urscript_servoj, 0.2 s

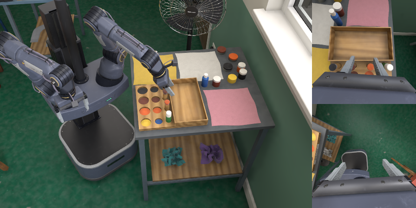R joints -11 7 7 91 -20 88 20, 396 -205 216, 0 0 -100, 0 -100 0, 110. L joints -68 43 -84 100 4 50 45, 484 268 138, 26 38 -89, 81 -58 -1, 55. Torso joints 382. Base. Camera 1276 -413 1238, -52 39 -76, 60 80 -1
servoj([-0.1856, 0.1234, 0.1255, 1.5962, -0.3472, 1.5373, 0.3428]) # right
rq_move(0) # right
servoj([-1.1864, 0.7506, -1.4671, 1.7478, 0.0689, 0.8704, 0.7874]) # left
rq_move(127) # left
set_torso([0.382])
set_base([0.000, 0.000, 0.0000])

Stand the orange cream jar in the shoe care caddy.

servoj([-1.1122, 0.6128, -1.4686, 1.7562, 0.0113, 0.8379, 0.6274]) # left
set_base([0.000, 0.000, 0.0004])
